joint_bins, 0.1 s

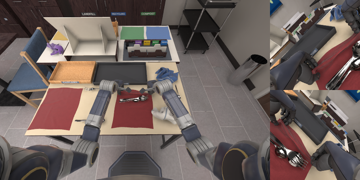R joints 24 20 -46 81 8 -60 11, 537 -104 30, -2 0 -100, 98 22 -2, 0, tips 15 39 124, 22 50 126, 4 48 125, -12 47 122, -28 49 110. L joints -9 18 -3 75 1 -56 0, 554 100 15, -1 0 -100, -98 20 1, 21, tips 15 -29 124, 21 -64 125, 4 -64 125, -13 -61 122, -27 -64 109. Torso joints 708. Base. Head 0 56. Camera 103 -1 707, 56 0 -83, 0 -100 0

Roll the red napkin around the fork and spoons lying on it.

128 128 128 128 128 128 128 0 128 128 128 128 128 128 128 128 128 128 128 128 128 128 128 128 128 128 128 128 128 128 37 128 128 128 128 129 128 128 129 128 128 129 128 128 129 128 128 128 128 128 128 128
